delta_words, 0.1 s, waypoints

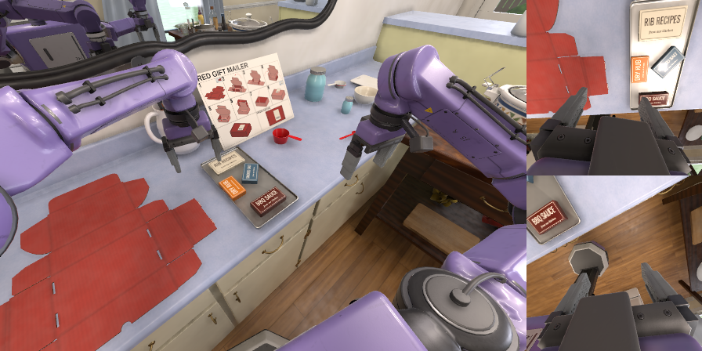R 243 341 355, 0 100 0, 91 0 42, 94. L -170 357 394, 0 100 0, 91 0 41, 94. Base. Camera 550, 0 72 69, 100 0 0

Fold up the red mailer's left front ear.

R right 1 near 1 tipaway 0 L up 1 near 1 tipaway 0 B500500565
